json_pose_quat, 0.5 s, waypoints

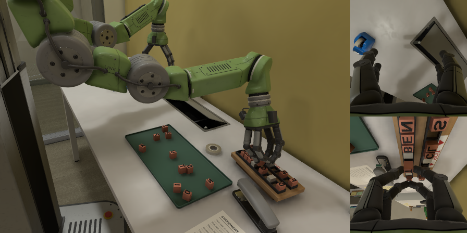R 618 -246 89, 9 -45 -89, 98 20 0, 14, tips 18 -15 146, 18 15 146, -18 5 143, -18 -6 143. L 409 422 162, 0 0 -100, 86 -50 0, 126, tips 18 74 147, 18 -74 147, -18 -74 147, -18 74 147. Base. Camera 233 -716 504, 21 85 -48, 98 -21 6
{"right": {"position": [0.618, -0.246, 0.089], "rotation": [0.183, 0.615, 0.752, -0.152], "gripper": 0.014, "thumb": [0.018, -0.015, 0.146], "index": [0.018, 0.015, 0.146], "middle": [-0.018, 0.005, 0.143], "ring": [-0.018, -0.006, 0.143]}, "left": {"position": [0.409, 0.422, 0.162], "rotation": [0.000, -0.867, -0.499, 0.001], "gripper": 0.126, "thumb": [0.018, 0.074, 0.147], "index": [0.018, -0.074, 0.147], "middle": [-0.018, -0.074, 0.147], "ring": [-0.018, 0.074, 0.147]}, "base": [0.000, 0.000, 0.000]}

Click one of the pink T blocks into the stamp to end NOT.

{"right": {"position": [0.617, -0.245, 0.072], "rotation": [0.184, 0.613, 0.754, -0.151], "gripper": 0.000, "thumb": [0.018, 0.015, 0.129], "index": [0.018, -0.026, 0.119], "middle": [-0.018, -0.025, 0.122], "ring": [-0.018, 0.024, 0.122]}, "left": {"position": [0.409, 0.421, 0.162]}}
